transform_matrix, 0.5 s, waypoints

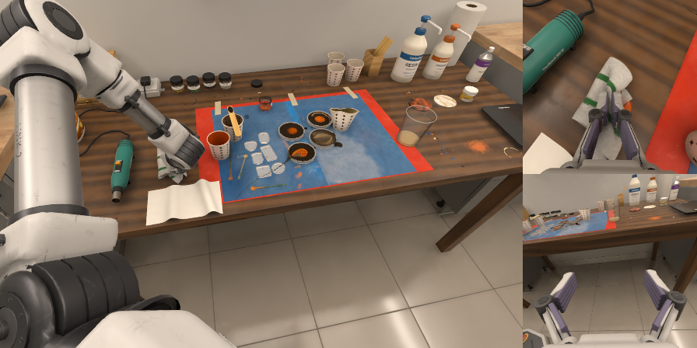R 597 -342 826, 65 73 -21, 73 -68 -12, 96. L 436 592 785, 18 69 -70, 97 -26 0, 5. Camera 119 43 1387, 54 36 -76, 56 -83 0
right matrix: 0.227 0.728 0.647 0.597 0.079 -0.676 0.733 -0.342 0.971 -0.115 -0.211 0.826; gripper: 0.096
left matrix: 0.179 0.966 0.184 0.436 0.682 -0.257 0.685 0.592 0.709 0.002 -0.705 0.785; gripper: 0.005

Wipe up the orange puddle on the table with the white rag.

right matrix: 0.226 0.728 0.647 0.597 0.080 -0.676 0.732 -0.342 0.971 -0.114 -0.211 0.826
left matrix: 0.180 0.967 0.183 0.433 0.685 -0.257 0.681 0.589 0.705 0.003 -0.709 0.783; gripper: 0.000
